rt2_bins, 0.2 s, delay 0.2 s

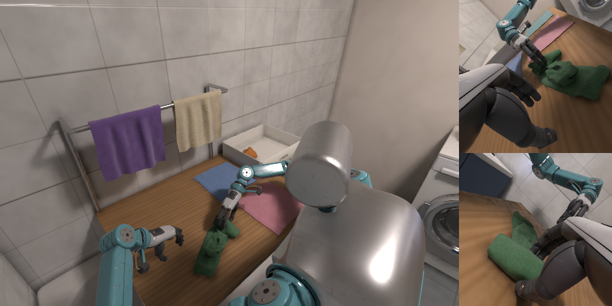R 480 -26 27, -5 39 -92, -12 91 40, 45, tips 15 16 124, 21 76 125, 4 75 126. L 506 218 87, 1 -17 -99, -6 98 -17, 50, tips 15 -14 125, 21 -79 126, 4 -79 126. Base. Camera 30 456 762, 57 -64 -51, -75 -66 -1

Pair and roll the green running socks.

0 128 129 127 130 130 128 175 128 130 128 128 125 128 128 125 127 128 128 128 128 128 128 122 128 128 128 128 128 128 128 128 128 128 128 128
